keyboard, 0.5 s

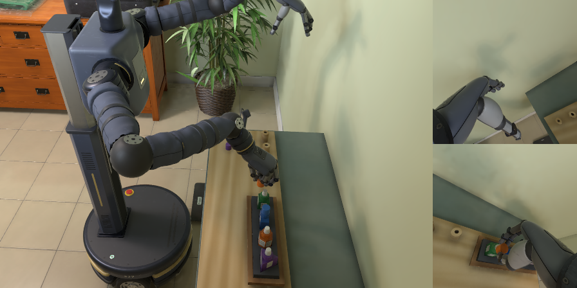R 152 826 770, -1 100 0, 95 1 -32, 18, tips 15 30 124, 24 61 126, 6 63 125, -10 42 58, -22 41 53. L 257 535 1175, 0 100 0, -100 0 3, 96, tips 15 12 123, 21 -106 124, 4 -106 125, -13 -107 122, -28 -104 102. Base. Camera 985, 1 66 75, 100 -2 0

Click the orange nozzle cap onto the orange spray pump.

R> d4 r1 s116 x15 thumb 0 -3 1 index 0 2 0 middle 0 1 0 ring 0 -1 1 little 1 -1 1
